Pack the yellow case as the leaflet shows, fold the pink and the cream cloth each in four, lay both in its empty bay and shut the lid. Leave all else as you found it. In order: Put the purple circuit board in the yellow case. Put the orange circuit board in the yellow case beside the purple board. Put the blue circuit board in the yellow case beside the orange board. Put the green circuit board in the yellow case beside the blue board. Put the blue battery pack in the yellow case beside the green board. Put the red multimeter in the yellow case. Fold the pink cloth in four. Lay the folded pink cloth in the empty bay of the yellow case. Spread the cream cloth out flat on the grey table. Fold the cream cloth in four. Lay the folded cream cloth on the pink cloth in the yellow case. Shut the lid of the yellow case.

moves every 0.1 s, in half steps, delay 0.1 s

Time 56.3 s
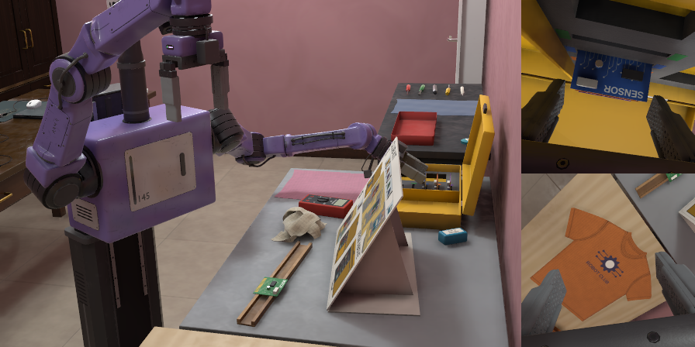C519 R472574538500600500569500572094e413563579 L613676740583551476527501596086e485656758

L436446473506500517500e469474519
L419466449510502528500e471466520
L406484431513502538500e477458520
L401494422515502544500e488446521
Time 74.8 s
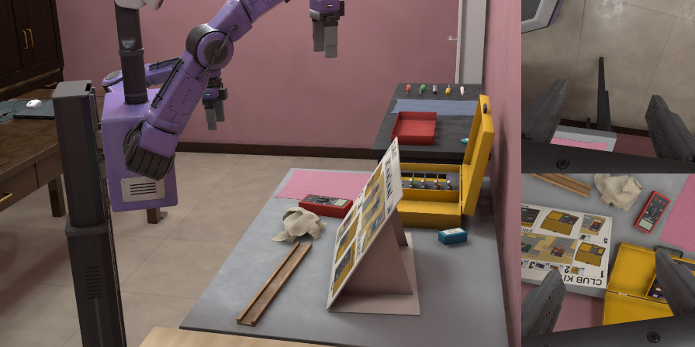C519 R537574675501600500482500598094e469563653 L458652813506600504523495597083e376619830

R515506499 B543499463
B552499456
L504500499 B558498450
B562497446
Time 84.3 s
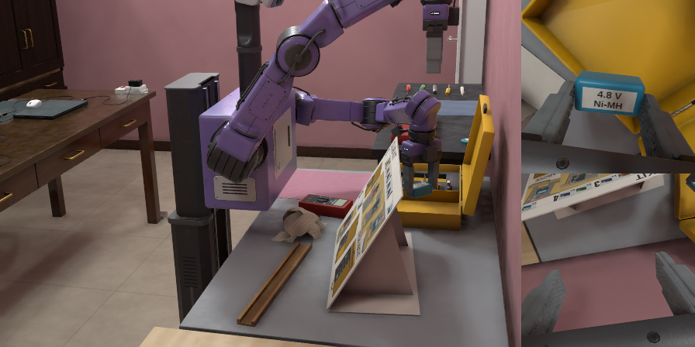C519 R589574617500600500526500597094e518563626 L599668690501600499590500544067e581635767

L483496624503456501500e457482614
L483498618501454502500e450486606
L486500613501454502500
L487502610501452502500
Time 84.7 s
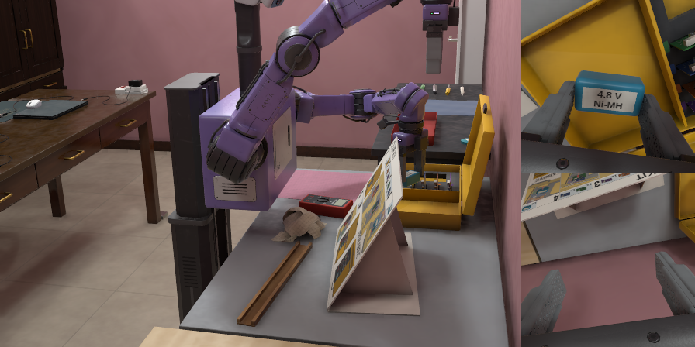C519 R589574617500600500526500597094e518563626 L596667712501600500575500566067e574632788

L489502610501452502500
L489502610501452502500
L490504607501452502500e423486577
L491508598503456501500
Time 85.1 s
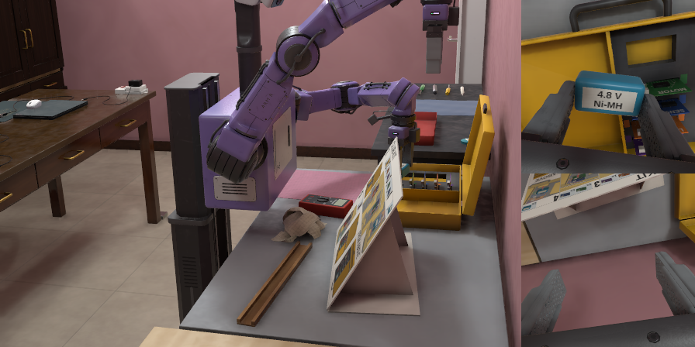C519 R589574617500600500526500597094e518563626 L594668730500600500554500584067e563629804

L494516582503462501500
L497528560503472501500
L502540537501482502500
L506550517
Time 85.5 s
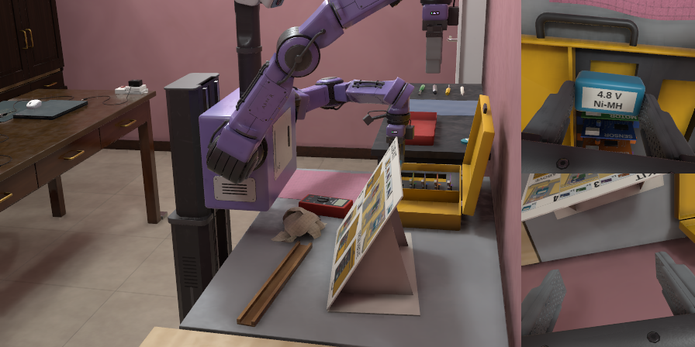C519 R589574618500600500526500597094e518564626 L594671744499600500534500594067e551627814

L508554506
L506546500
L504534499
L502518499
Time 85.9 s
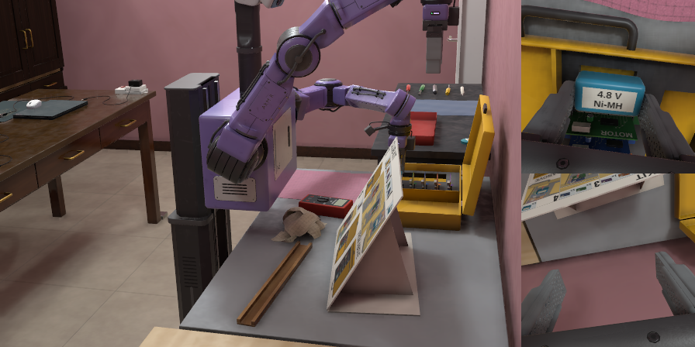C519 R589574617500600500526500597094e518564626 L595680745499600500532500595067e550629815

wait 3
L499500498
hold
L501504496
L501508496
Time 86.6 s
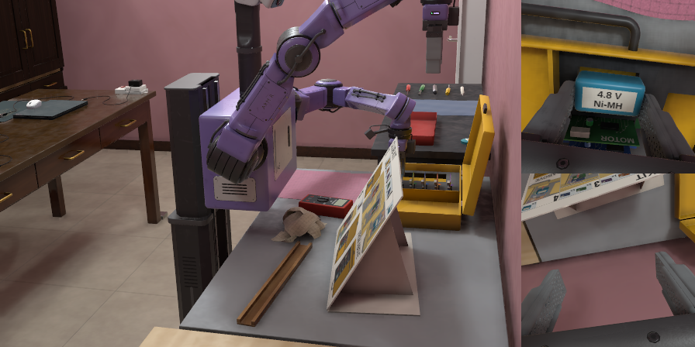C519 R589574617500600500526500597094e518564626 L595682745499600500533500595067e550629815

L499514498
L500518500
L500520500
L500520500
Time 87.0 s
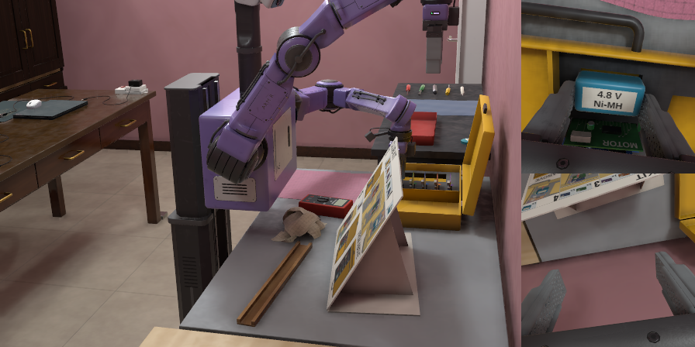C519 R589574617500600500526500597094e518564626 L595684745499600500532500595067e550630815

L500516500
L500510500
hold
hold
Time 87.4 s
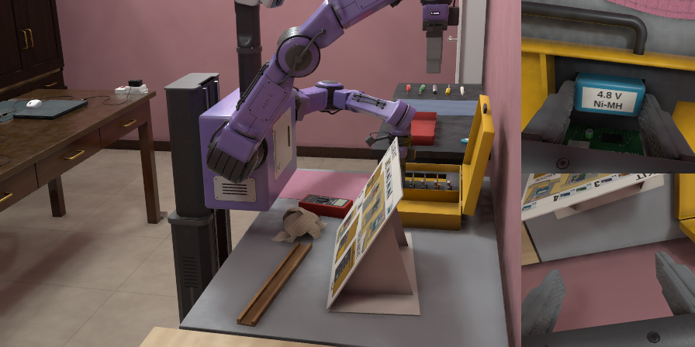C519 R589574617500600500526500597094e518564626 L595687745499600500533500595067e550631815

hold
L500500500499498498510
L500500500499498498506
L498500501500500500500
hold
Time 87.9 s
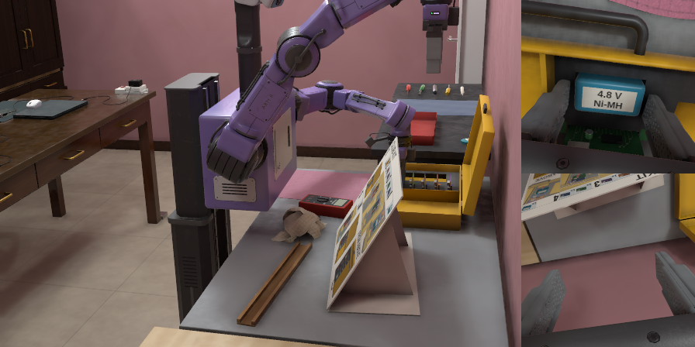C519 R589574617500600500526500597094e518564626 L595687745500600500532500595076e550630815

L500498500
L500488500
L500472500
L499448496
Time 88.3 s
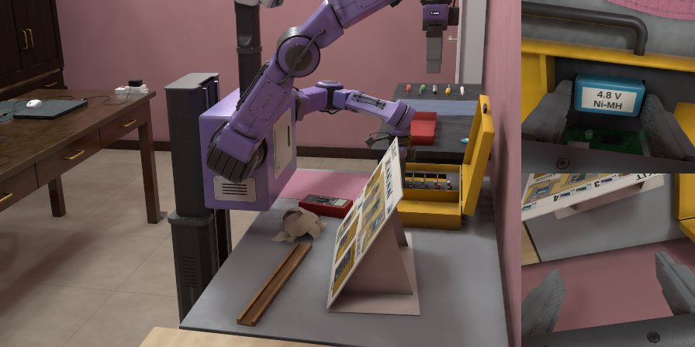C519 R589574617500600500526500597094e518564626 L595687745499600500532500595073e550630815

L498430488499500498517e507494496
L499432466498504494500
L499446441497508491500
L497468410493512486500
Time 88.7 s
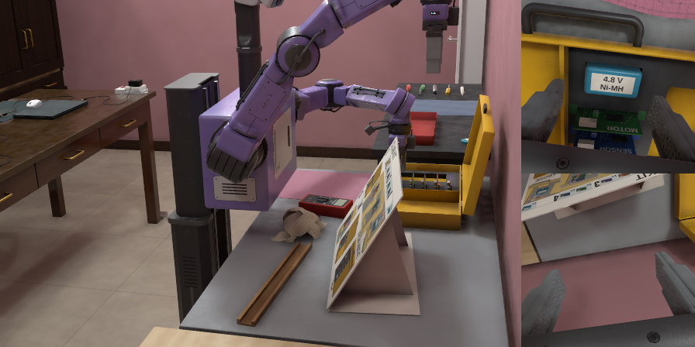C519 R589574617500600500526500597094e518563626 L595676743500600500533500594090e551629814

L495484387492514484500
L493492375491516480500e567522437
L494494371491518480500e570524425
L492496372491518480500e566526420
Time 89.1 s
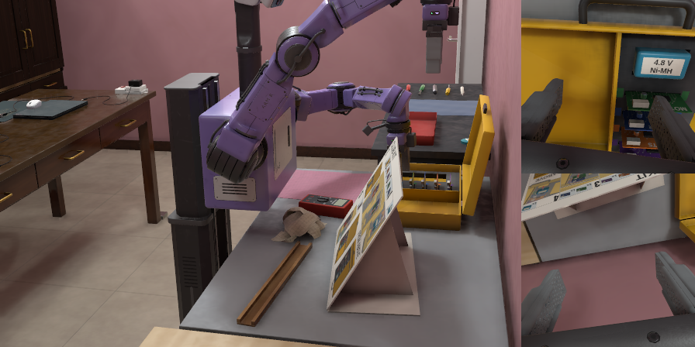C519 R589574617500600500526500597094e518563626 L594672725510599496540500592090e561631806

L492496378489516480500e558522421
L493498401490512484500e543518435
L497498429494508487500e529514450
L497498461496506493500e516506471
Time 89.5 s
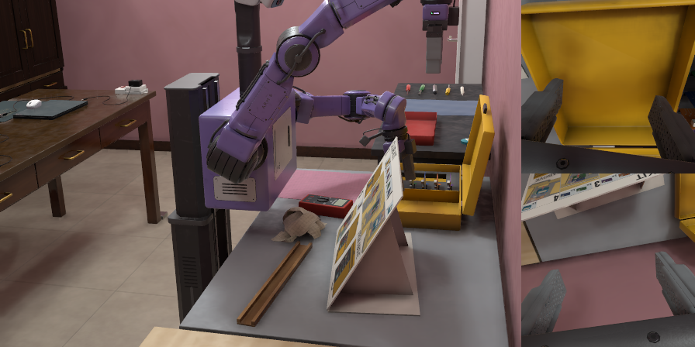C519 R589574617500600500526500597094e518563626 L593672704520597489549500587090e572635792

hold
hold
L500500500
hold
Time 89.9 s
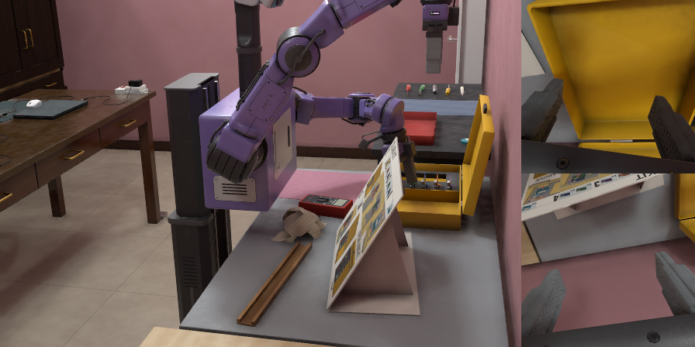C519 R589574617500600500526500597094e518564626 L592671700522597487551500586090e574635789

B499500500
B493500502
B480500505
B466500508
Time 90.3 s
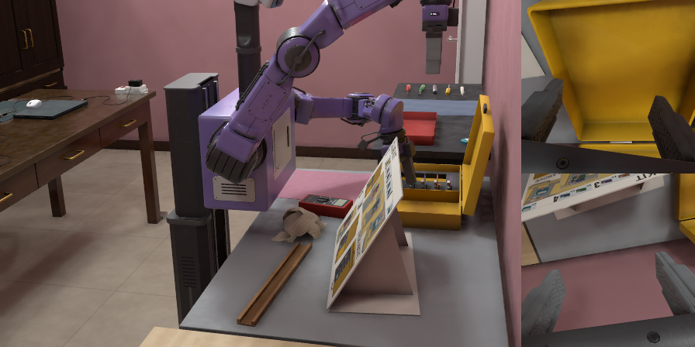C519 R588575618500600500525500597094e517564626 L591672700522597487551500586090e572635789

B454500510
B445499512
B440499514
B440499513
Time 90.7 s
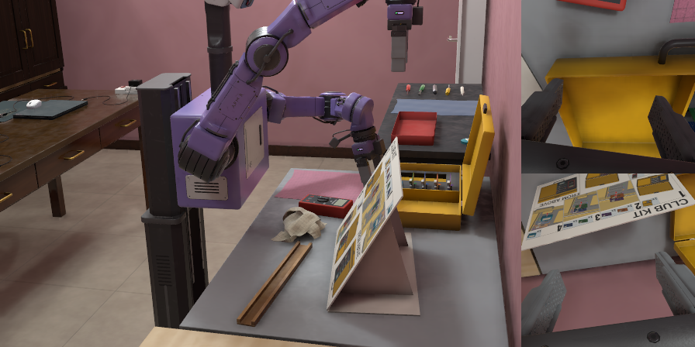C519 R569574627500600500522500598094e501564632 L570671709523597487548500588090e552635797

B443499512
B449499511
B458500508
B471500505
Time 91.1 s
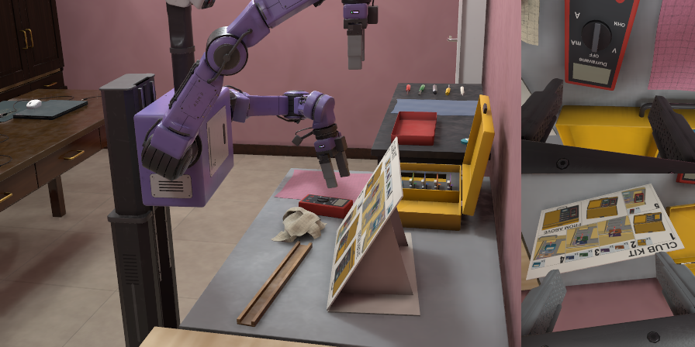C519 R548574636500600500518500598094e480564639 L546671719524596488544500590090e523636805

B485500504
hold
hold
hold
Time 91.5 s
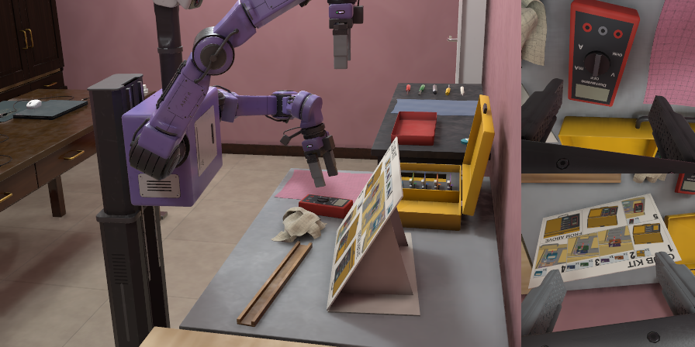C519 R544574638500600500518500598094e472564641 L541671720524596488544500590090e514635808

hold
hold
hold
hold
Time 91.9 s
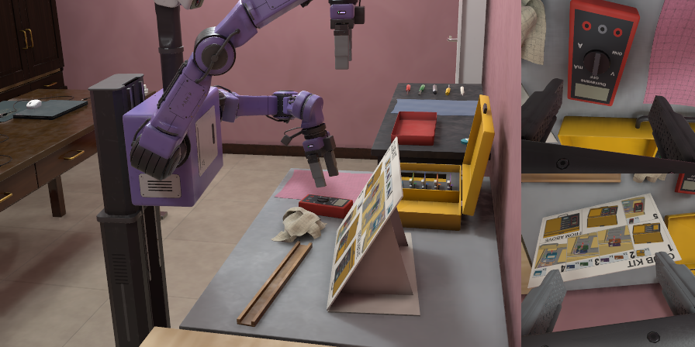C519 R543574638500600500518500598094e473564641 L541671720523597488544500590090e515635808

hold
hold
hold
L499506496
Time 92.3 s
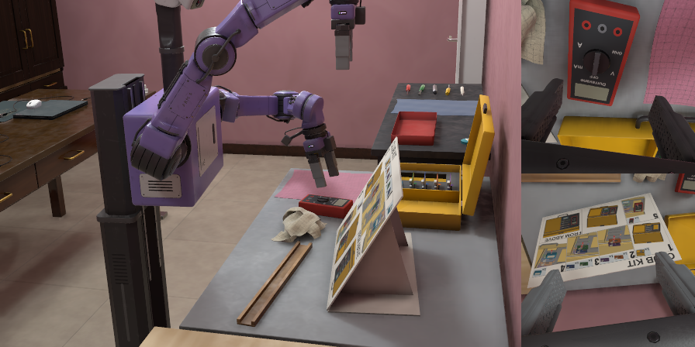C519 R544574638500600500518500598094e473564641 L541671720523597488544500590090e515635808

L497516492
L495532487500502500500
L494544481
L492550482500504500500
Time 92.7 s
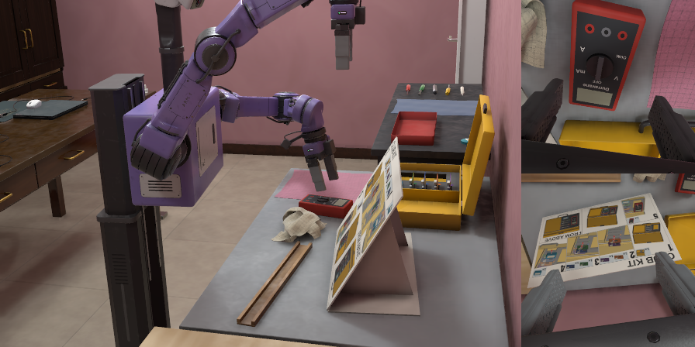C519 R544574638500600500518500598094e473564641 L541675719523597488544500590090e515637807

L492552482e500532487
L495548487e497532491
L497542492e496528493
L499532498
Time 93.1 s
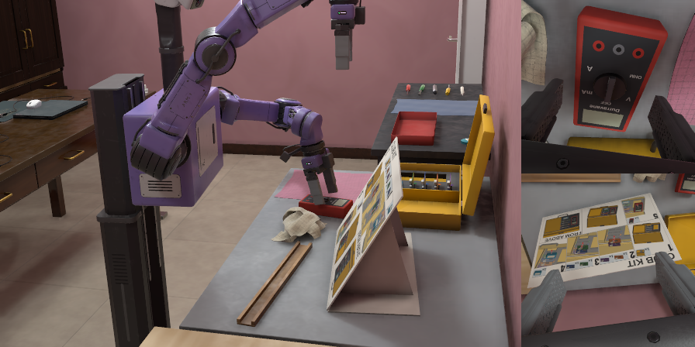C519 R544574638500600500518500598094e473564641 L539684716523597488546500589090e515642805

L500522500
hold
L500504500
hold
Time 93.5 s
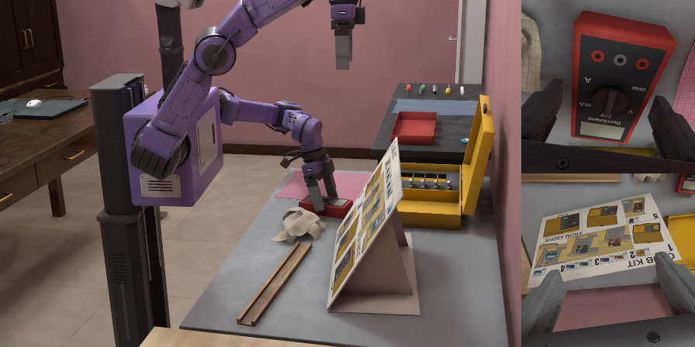C519 R544574638500600500518500598094e473564641 L539687716523597488545500589090e514644805

L498500501500500500460
L500500500500500500460
L500500500500500500460
L500500500500500500490
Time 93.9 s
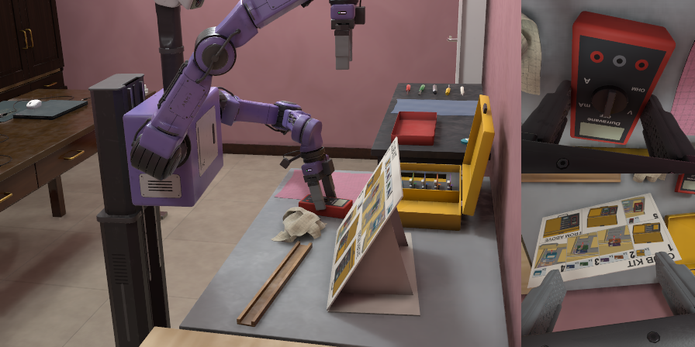C519 R544574638500600500518500598094e473564641 L539687716523597488545500589072e514644805

L500500500500500500490
L500500500500500500490
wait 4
R494512508500494500476 L500484500
R487528517500488500500 L500468500
R476556534500476500500 L503440503e509470497
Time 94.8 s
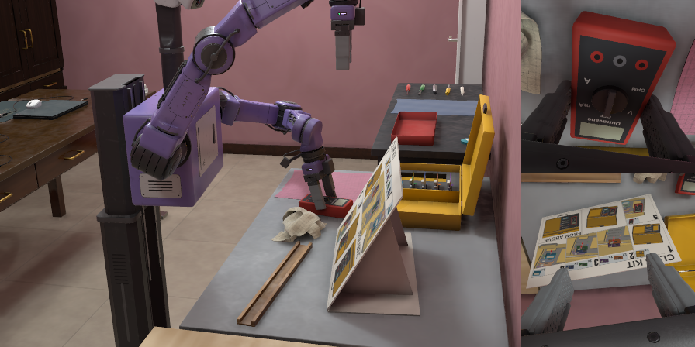C519 R544575639500600500516500599070e472563641 L539686716523597488545500589072e514644805

R465578546500466500500 L511422509e509462501
R459594554499458498500 L534424524500498500500e503466508
R457600559499454498500 L560442541500496500500
R457602561500454500500e442486471 L585466557500492500500
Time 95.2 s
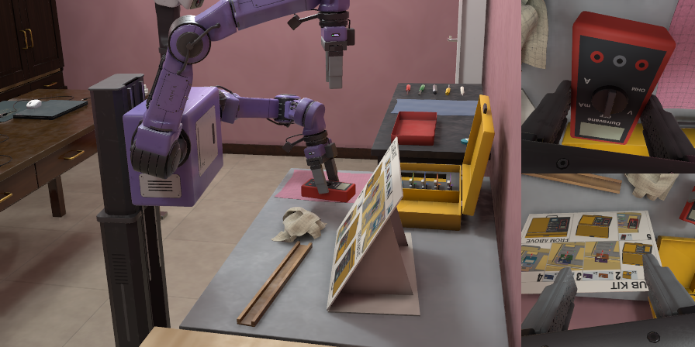C519 R538589647500600500496500600070e459557641 L543675718523597488545500589072e516638805

R456604562500454500500e462496450 L604480568500492500500
R456602562503454501500e476504436 L612488574502490499500
R455602560503454501500e494512428 L614490575502492499500
R455602560500454500500e513524421 L614490575501490497500
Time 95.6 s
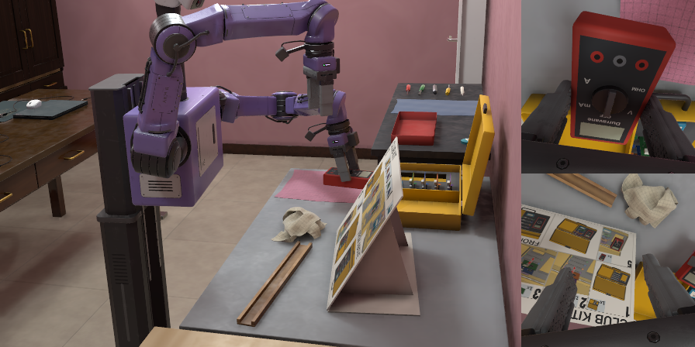C519 R530607657500600500469500595070e450555634 L561671730523597489541500591072e513636809

R456602562500454500500e531534418 L615492577499490498500
R457602561500454500500e547544421 L615492577499490498500
R457600561502454499500e556550430 L615492577499492498500
R457600559502456499500e554544454 L615492577501492497500
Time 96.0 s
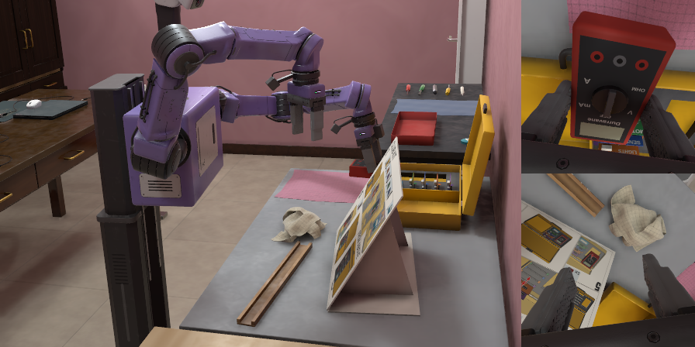C519 R523625668500600499443501582070e454560621 L581670743523597490536501593072e513636809

R458594557502458499500 L613492578501492497500
R465576546503466501500 L613490576501490497500
R474556534501474502500 L612490574499490498500e531488447
R485532518 L606496569501492497500e534486438
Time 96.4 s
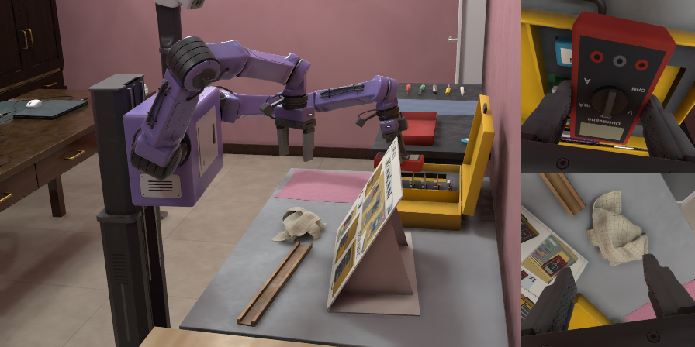C519 R516640677500600500426500567070e463566615 L601669756524597492531500595072e517635804

R494514506500494500500 L592506559501494497500e533484436
R498504501502498499500 L570518544501494497500e527486444
L548532528e519496456
L530542513
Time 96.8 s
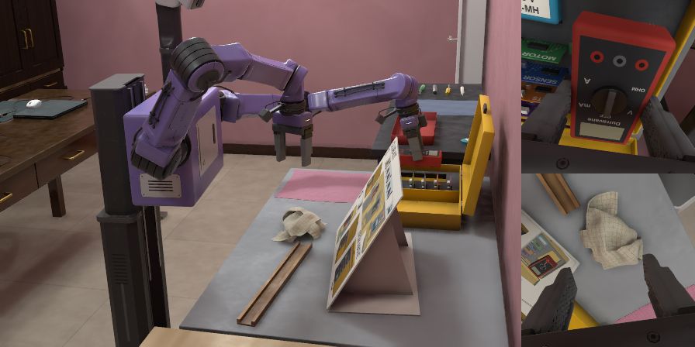C519 R515643679500600500423500563070e464567616 L616670766524597492527501596072e522632793

L516550503
L508544499
L505534496
hold
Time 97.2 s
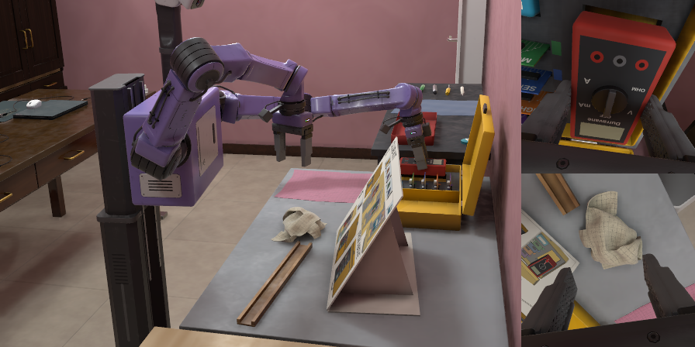C519 R515643679500600500423500563070e464567615 L619678767525597493526500596072e524634789

L499506498
hold
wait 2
L500500500
hold
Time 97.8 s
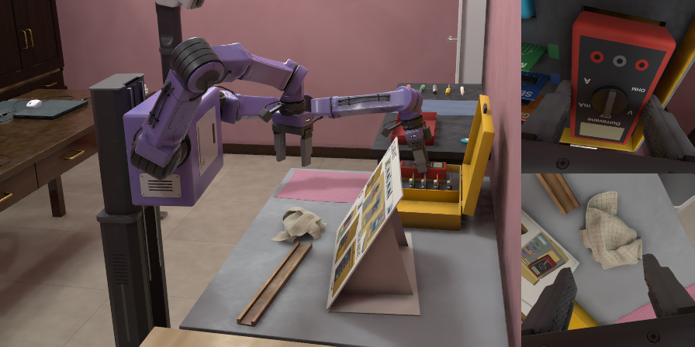C519 R515643679500600500423500563070e464567615 L619680767525597493526500596072e524635789

L500504500
L500508500
L498514501
L498516501
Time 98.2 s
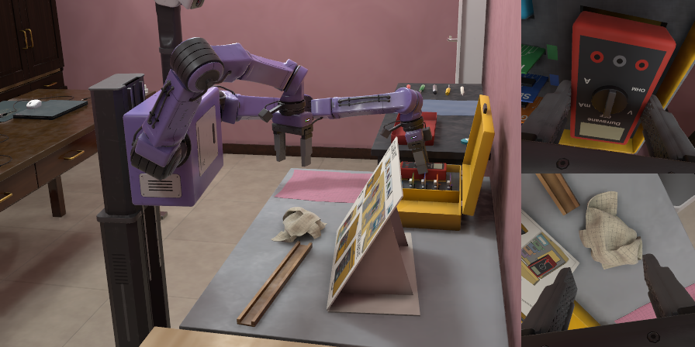C519 R515643679500600500423500563070e464567615 L619681767525597493527500596072e524635789

L498518501
L499516498
L499514498
L499510498
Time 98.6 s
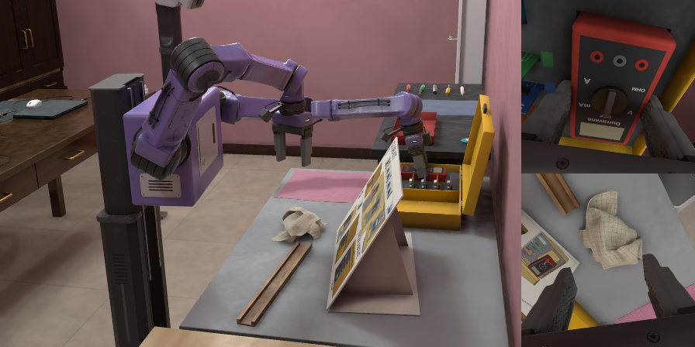C519 R515643679500600500423500563070e464567615 L619685767525597493526500596072e523636789

hold
hold
hold
R500500506500498500478 L500500500500500500510
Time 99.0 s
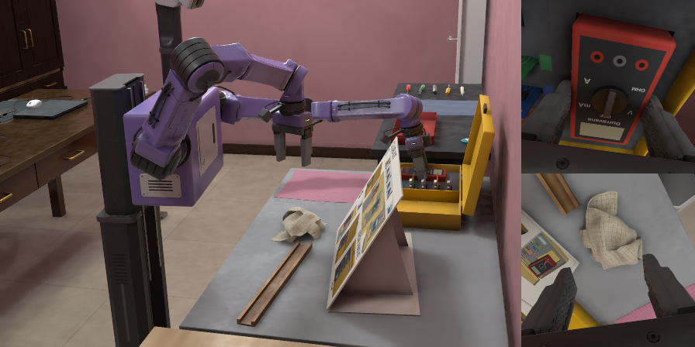C519 R515643679500600500423500563070e464567615 L619686767525597493527500596072e523637789

R505502515500496500500 L500498500500500500507
R510506530500494500500
R515510544500492500500 L501496502
R518512553500490500500 L501492502
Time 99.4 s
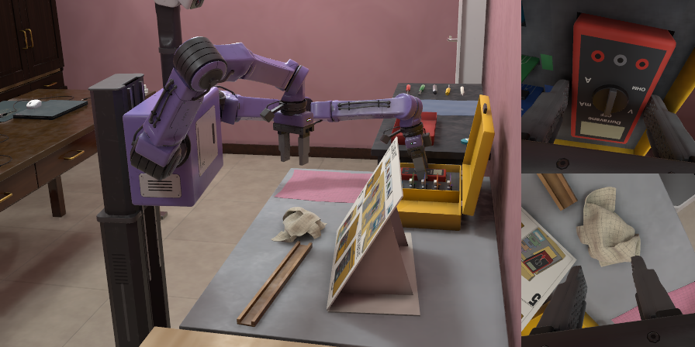C519 R516644682500600500421500562048e466566617 L619686767525597493527500596079e523636789

R519512557500488500500e540508543 L500488500
R519512557500488500500e540512543 L498484501
R519512557500488500500 L500484500
R519512557502488499500 L500484500
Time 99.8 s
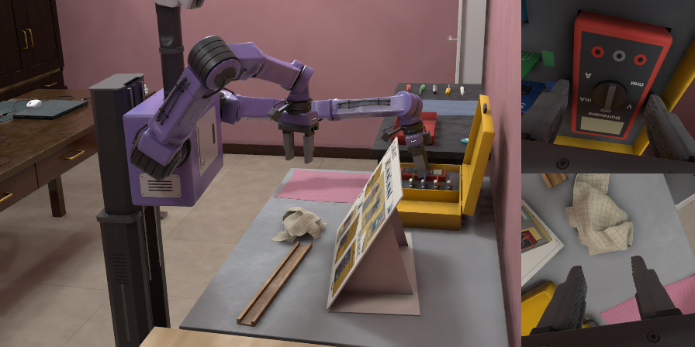C519 R520646692500600500417500556048e473567625 L619684767525597493526500596079e524636789

R519512557502488499500 L500484500
R519512557502488499500 L500484500
R519512557500488500500 L500484500
R519512557500488500500 L499484498
